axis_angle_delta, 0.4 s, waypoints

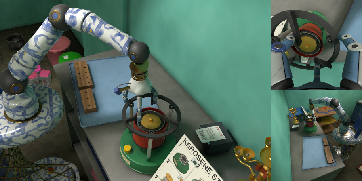R 535 -221 255, 5 -5 -100, 33 94 -3, 115, tips 0 -64 148, 59 35 147, -54 32 148. Base. Camera 284 -960 1052, 22 70 -68, 96 -26 4

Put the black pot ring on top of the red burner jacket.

position: 0.0 0.0 -0.5; rotation: -0.69 -0.72 -0.05 0.3; gripper: 9.9; thumb: 0.2 1.2 0.1; index: -2.7 -1.4 0.1; middle: 1.9 -0.4 0.0
